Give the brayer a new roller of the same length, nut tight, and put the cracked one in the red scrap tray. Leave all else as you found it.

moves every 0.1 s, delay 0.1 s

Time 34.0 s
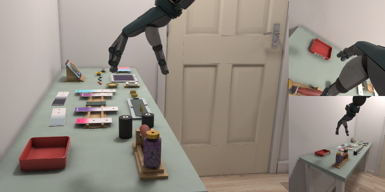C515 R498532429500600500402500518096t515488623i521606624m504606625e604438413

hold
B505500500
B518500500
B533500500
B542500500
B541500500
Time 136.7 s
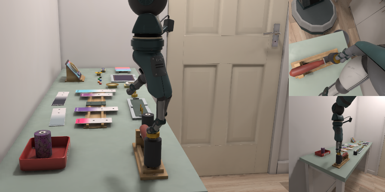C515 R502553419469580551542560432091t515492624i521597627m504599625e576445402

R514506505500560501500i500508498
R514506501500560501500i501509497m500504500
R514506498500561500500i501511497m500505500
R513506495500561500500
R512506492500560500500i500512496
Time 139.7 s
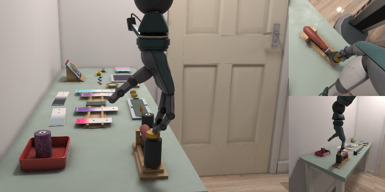C515 R497552410442580487578560518096t515492624i522609623m504605625e578443401

R507498489500444501500i499494502m500497500
R510500490500441500500i499493502m500496500
R512500493500441500500i499494502
R513500495500441500500
R514500498500441500500
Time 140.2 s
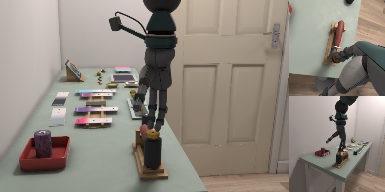C515 R503551403483580442522560577095t515492624i521603625m504602625e581441401

R514500501500441500500
R514500505500441500500
R512500507500442500500
R510500510500441500500
R508500512500441500500
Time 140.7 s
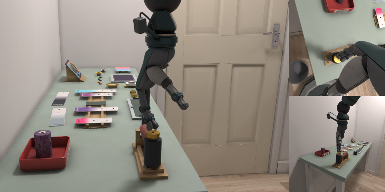C515 R513551405544580460441560554095t515492624i521602625m504602625e581441403

R505500513500441500500
R502500514500441500500
R499501514500441500500
R496501514500441500500
R492500512500441500500
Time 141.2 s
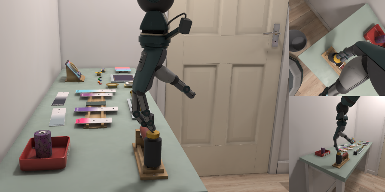C515 R515551415556580522426560470095t515492624i521602625m504602625e579443404

R490500510500441500500
R488500508500441500500
R487500505500441500500
R486500502500441500500
R486500499500441500500
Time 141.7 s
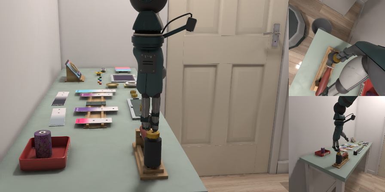C515 R507551421504580560494560420095t515492624i521602625m504602625e577444403

R487500496500442500500
R488500493500441500500
R490501490500441500500
R492502489500445500500
R495506493500466500500
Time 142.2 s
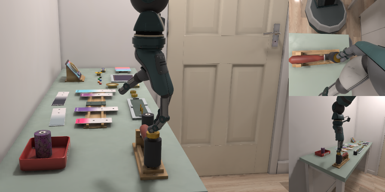C515 R498552416448580531569560459095t515492624i521602625m504602625e577444402

R499509498500492500500
R503507505500523500500
R505507510500548501500
R507506511500558501500
R510506510500560501500i500505498m500502500
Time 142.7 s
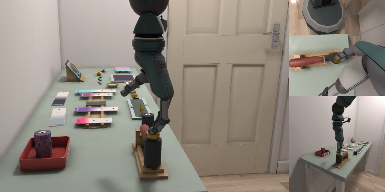C515 R500553418459580543556560443092t515492624i521598626m504600625e576445402

R512506507500560501500i500507498
R513506505500560501500
R514506502500560501500i500508498m499504501
R514506498500560501500i500508498
R513506495500561500500i500509498
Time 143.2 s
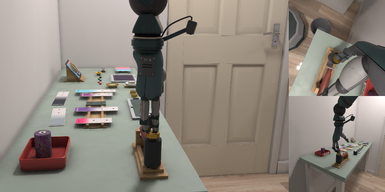C515 R509553420520580557473560425092t515492624i521598626m504600625e576445403

R512506492500561500500i500510497
R509506490500561499500i500511496m499505500
R507506488500561499500i501512496
R503506486500560499500i501514495
R500506486499560499500m500506500
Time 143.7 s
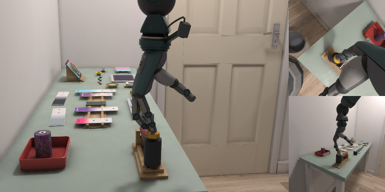C515 R515553413559581507420559491092t515492624i521598627m504600625e578443404

R497506486499560498500i501514495m500506500
R495506486499560498500m499506500
R492506488499561498500i501512495m499507500
R489507491499560498500
R487507494499560498500i502510496
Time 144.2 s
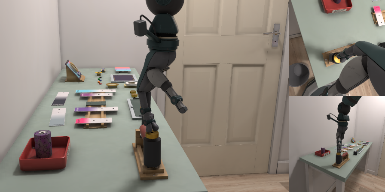C515 R511553404530581449456559568095t515492624i520603625m504601626e581441403

R486507497499560498500i502511495
R486507499499560498500m501507499
R486507502499560498500i501510495
R487508505500560499500m502505500
R488508507500560499500
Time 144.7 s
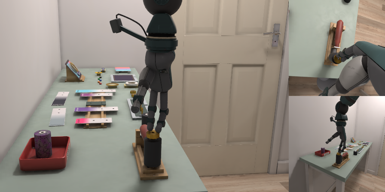C515 R501552404468580449541560568096t515492624i523605625m503604624e580441402

R491508509500561500500i499508496m501502501
R493507510500557500500
R496502506500536501500i497507496m500501501
R497497501
R498494500i499499500m499501501
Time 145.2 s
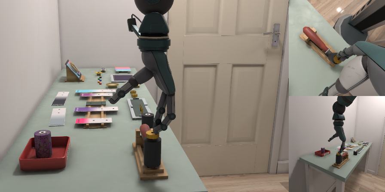C515 R497552410441580490579559513096t515492624i521608623m505605625e578443401

R500493500500502501500i500495501m499498500
R500495500i500495502m499497500
Rm499497500
R500500500m500498500
hold
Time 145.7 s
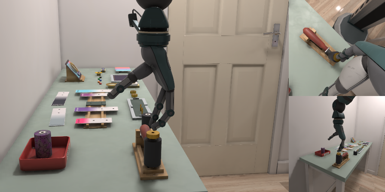C515 R496550410440580492579560511095t515492624i521601626m504603625e579442401

hold
Rt500499500i499501500m500493500
Rt500498500i497502499m500471494
Rt500497499i496503498m501449473
Rt500497499i495504498m502452456
Rm501471460
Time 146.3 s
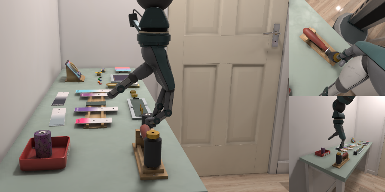C515 R497550410440580492579560511081t515490624i518601625m505573618e579442401

Ri498505498m501490474
Rm501498490
Rm500499495
hold
hold
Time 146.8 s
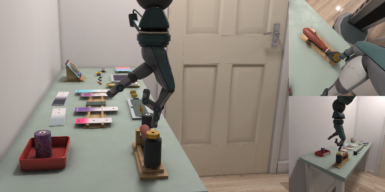C515 R497550410440580492579560511070t515488623i515603625m506544575e579442401

hold
R501499498500492501500t500514502i500490501
R502498496500483502500t500516502i500487501
R504496494501474502500t500515501
R505495493501467503500t500510499i500491499
R507494492502461504500t500509499i500490499
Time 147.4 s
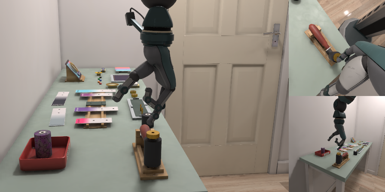C515 R498549408442579478573562530049t515503625i515591626m506543575e581440401

R509495492503458504500t500512500i500489500
R509496493504458505500t500512500i500487500
R508498494505458506500t500501500i500498500
R507501496506458508500t501505499i501493499m500500498
R506503498508458510500t500502500i500496500m500501500
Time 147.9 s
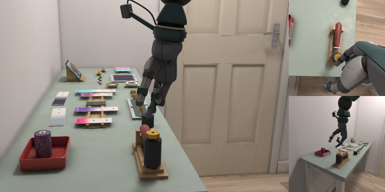C515 R503547403466577446525563574028t515517624i515576625m506543575e587436401

R506505499510458510500i500496500
R505506500511460510500t500503500m500500501
R504507502513460510500t500505500i500496500m500500499
R504507503515460510500t501511498i501489498m500500497
R503508504517461509500t500502500i500498500m501500500
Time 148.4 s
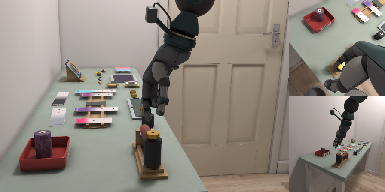C515 R507550403496585448453544576023t515520624i516572625m506544574e591434401

R502509506518462509500t499498500i499503500m500500501
R500509508520463509500t499495501i499506501
R499508508521464509500
R497508508522466508500
R496508508521469507500
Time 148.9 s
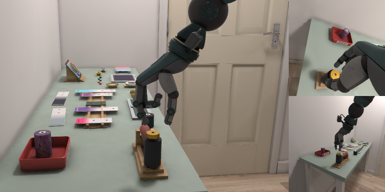C515 R508555407507598484406512533021t515522624i515572625m506544574e590434402

R497511506517477505500
R498515504511486503500
R499516502505493502500
R499514501
R500508500500500500500
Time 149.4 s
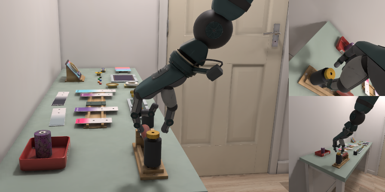C515 R506561411500599512400500498022t515521624i515572625m506544574e586437402

hold
hold
Rt500506500i500496500
hold
Ri500496500
Rt500505500i500496500
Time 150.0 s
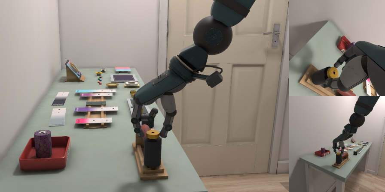C515 R506564411500599512400500498017t515525624i515570625m506544574e584438403

Ri500496500
Rt500504500i500496500
Rt500501500i500499500
Rt501512497i501489497m500500499
Rt502523492i503478492m500500497
Rt503531488i505471488
R500500500499501500500t503529488m500500497
R500500501496506500500t503530488i506471488m500500497
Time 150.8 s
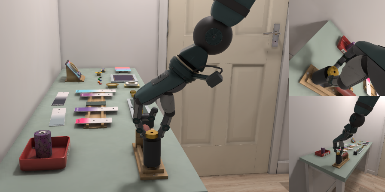C515 R506564411500599512400500498009t515530624i515565625m506544572e584438403

R500500502492511500500m500500497
R500500502491514501500t503529488m500500497
R500500502490514501500m500500497
R500500503490514501500
R500500503490514502500t507530488m500500497
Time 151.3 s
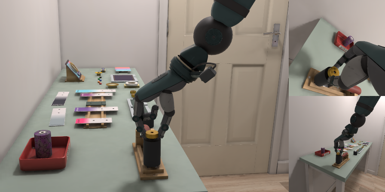C515 R506564411500600499402500517009t512530624i515564625m506544567e584438403

R501500503490514503500
R502501504491514503500t510530487i505472488m500500497
R502501504491513504500
R501501503492512504500
R501501502495508502500
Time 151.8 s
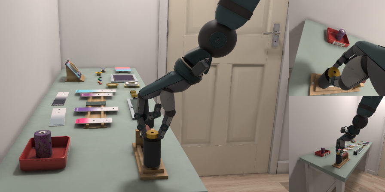C515 R506564412491598482409500542008t510531623i518564625m506544563e584438404

Rt512529488m500501500
R500500501
R500500501500500500500
R500500501499501500500t513529488i501471487
R500500501496505502500
R501501502494509504500
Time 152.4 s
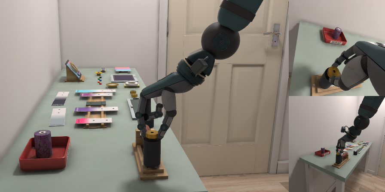C515 R506564412488597478413500548008t510532623i519564625m506545563e585438405

R501501502495507503500t514530488i503472488
hold
hold
Rt515530488
hold
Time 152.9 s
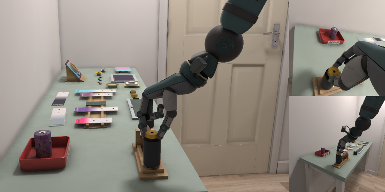C515 R506564412482595473417500556008t511531623i517564625m506545563e584438405

R501500502497504502500
R501501502495507504500
R501501502496506503500
R501500502t515530487
hold
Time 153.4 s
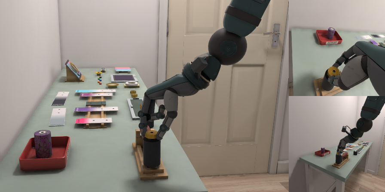C515 R506564412477592470421500561009t512531624i517565625m506545563e584439405

hold
Rt507516495i501485495
Rt498500500i500499500
Rt498498500i500502500
Rt499496500i500504500
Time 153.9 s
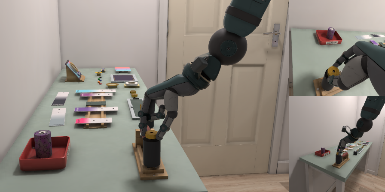C515 R506564412477592470421500561011t513529624i517566626m506545563e584439405

Rt501492500i500507500m500499503
Rt502492500i498507500m500500506
Rt502495500i498502500m500500506
Rt502499500m500500506
Rm500499505
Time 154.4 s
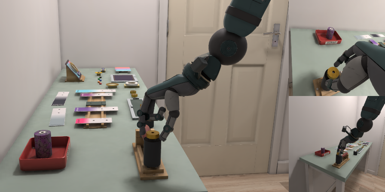C515 R506564412476592470421500561022t514521624i516573626m506544569e584439405

Rm500499504
Rm500500502
Rm500500502
hold
R500497500t500488501i499512500
R500492500t500483501i499518500
R501484500502497499500t500484500i500516500
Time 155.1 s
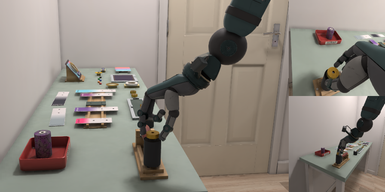C515 R506563412476592470421500561023t515520624i515574626m506543574e584438405

R501477499506493499500
R502476498510488498500
R503482497514484497500
R503486497516481497500
R503487496516480497500
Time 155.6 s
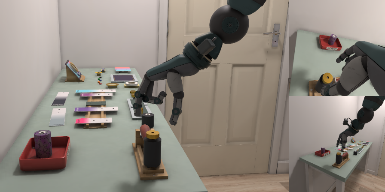C515 R508553412484597480412495547047t515504624i515589626m506543574e593433403

R503487496516480497500
R504488496516480497500
R504488496516480498500
R504488496516480498500
R504488496516480497500
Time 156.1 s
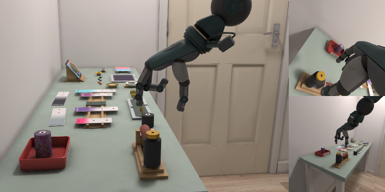C515 R510546411492599507401492508047t515504624i515589626m506543574e600429401

R504489496516480498500
R504490497514482498500
R504492497511486498500
R503495498507491499500
R501498499
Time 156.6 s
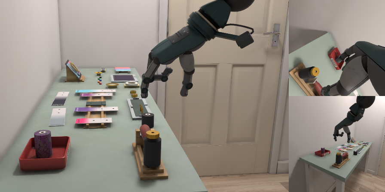C515 R512540410490595530404499472047t515504624i515589626m506543574e605427399

hold
R499500500500500500500
R500500500
hold
hold
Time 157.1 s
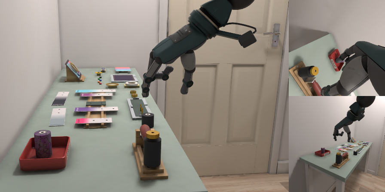C515 R512540410489594533405500469047t515504624i515589626m506543574e606427399

hold
hold
hold
hold
hold
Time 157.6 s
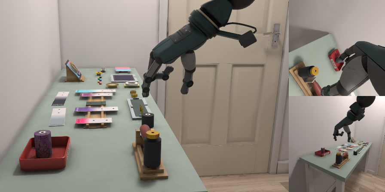C515 R512540410489594533405500469047t515504624i515589626m506543574e606427399

done
